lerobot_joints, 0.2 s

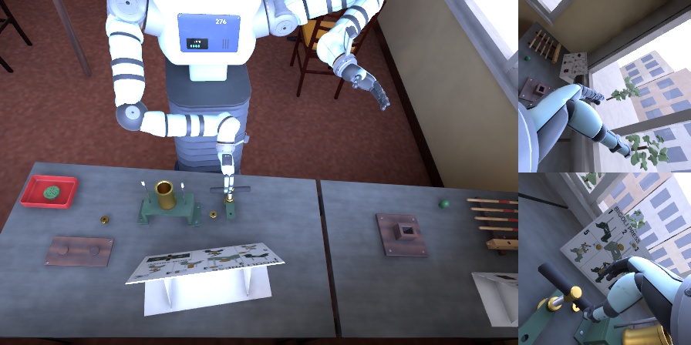R joints 58 15 -86 95 47 -113 136, 414 29 176, 17 -9 -98, 98 -5 17, 64, tips 13 1 104, 20 77 106, 5 78 106. L joints -13 117 16 138 37 -78 -116, 457 363 616, 94 -28 17, -33 -88 35, 81, tips 13 10 103, 18 -89 104, 3 -89 105. Torso joints 376. Base. Camera 954 -74 1094, -52 21 -83, 18 98 13
{"right_j1.pos": 58.0, "right_j2.pos": 14.9, "right_j3.pos": -85.9, "right_j4.pos": 95.2, "right_j5.pos": 47.0, "right_j6.pos": -112.7, "right_j7.pos": 136.4, "right_grip.pos": 80, "right_thumb_x.pos": 12.9, "right_thumb_y.pos": 0.9, "right_thumb_z.pos": 104.3, "right_index_x.pos": 20.3, "right_index_y.pos": 77.3, "right_index_z.pos": 105.6, "right_middle_x.pos": 5.1, "right_middle_y.pos": 77.9, "right_middle_z.pos": 105.5, "left_j1.pos": -13.1, "left_j2.pos": 117.3, "left_j3.pos": 16.4, "left_j4.pos": 138.1, "left_j5.pos": 37.3, "left_j6.pos": -77.7, "left_j7.pos": -116.5, "left_grip.pos": 100, "left_thumb_x.pos": 12.7, "left_thumb_y.pos": 10.3, "left_thumb_z.pos": 103.3, "left_index_x.pos": 17.8, "left_index_y.pos": -89.0, "left_index_z.pos": 104.3, "left_middle_x.pos": 3.4, "left_middle_y.pos": -89.5, "left_middle_z.pos": 105.3, "t1.pos": 376.4, "forward.pos": 0.0, "left.pos": 0.0, "turn_left.pos": 0.0}

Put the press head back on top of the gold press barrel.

{"right_j1.pos": 58.9, "right_j2.pos": 9.9, "right_j3.pos": -86.9, "right_j4.pos": 87.1, "right_j5.pos": 50.0, "right_j6.pos": -110.7, "right_j7.pos": 131.6, "right_grip.pos": 79, "right_thumb_x.pos": 12.8, "right_thumb_y.pos": 0.4, "right_thumb_z.pos": 104.2, "right_index_x.pos": 20.3, "right_index_y.pos": 77.2, "right_index_z.pos": 105.6, "right_middle_x.pos": 5.1, "right_middle_y.pos": 78.0, "right_middle_z.pos": 105.5, "left_j1.pos": -13.2, "left_j2.pos": 117.4, "left_j3.pos": 16.5, "left_j4.pos": 138.1, "left_j5.pos": 37.2, "left_j6.pos": -77.7, "left_j7.pos": -116.3, "left_grip.pos": 100, "left_thumb_x.pos": 12.7, "left_thumb_y.pos": 10.2, "left_thumb_z.pos": 103.3, "left_index_x.pos": 17.8, "left_index_y.pos": -89.0, "left_index_z.pos": 104.3, "left_middle_x.pos": 3.4, "left_middle_y.pos": -89.4, "left_middle_z.pos": 105.3, "t1.pos": 376.8, "forward.pos": 0.0, "left.pos": 0.1, "turn_left.pos": 0.0}
